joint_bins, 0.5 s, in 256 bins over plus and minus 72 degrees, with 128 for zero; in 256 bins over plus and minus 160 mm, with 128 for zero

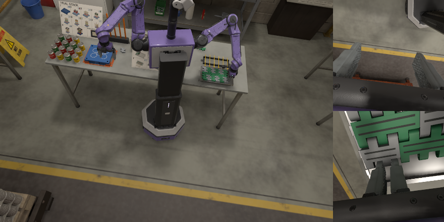R joints 129 53 -87 122 103 -57 -54, -62 -553 59, 0 0 -100, 97 -25 0, 13. L joints 148 -8 -123 136 48 -84 53, -8 473 356, 0 0 -100, -29 -96 0, 94. Torso joints 828. Base. Camera -1177 270 1525, 49 -13 -86, -13 -99 7

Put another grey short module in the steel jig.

128 128 128 128 128 128 129 63 128 128 128 128 128 128 128 255 128 128 128 128
